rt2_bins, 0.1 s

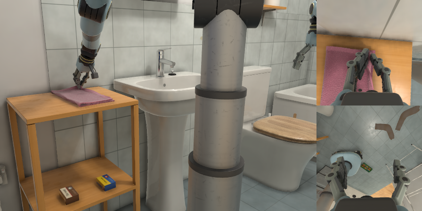R 486 -406 937, 0 0 -100, 0 -100 0, 104. L 566 608 835, 34 44 -83, 75 -66 -4, 4. Camera -648 69 1075, 96 12 -26, 13 -99 0

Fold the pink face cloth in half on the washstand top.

0 128 128 128 128 128 128 0 129 127 127 128 127 130 195
